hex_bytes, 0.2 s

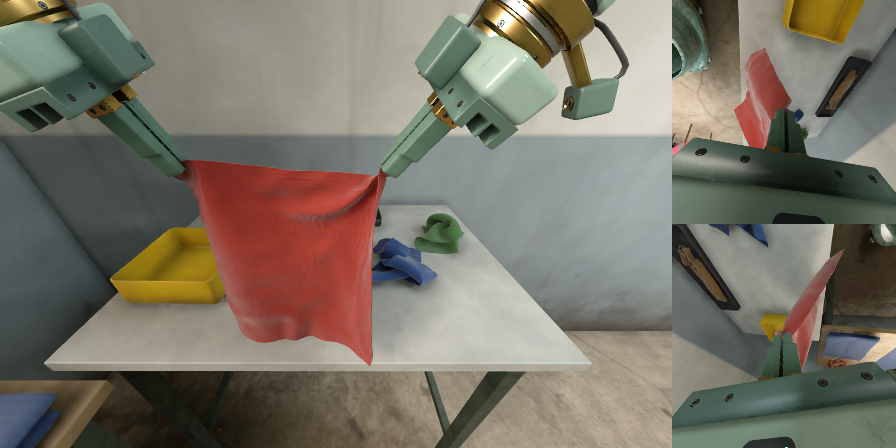R 65 72 249, -50 81 31, 0 35 -94, 2. L -185 72 250, 25 91 33, 0 -34 94, 2. Base. Head 0 32. Camera 1242, 0 52 85, 100 0 0

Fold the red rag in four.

7FA81C80281281074CFCB8067E67FC7F27F37FEF5A800800800800800
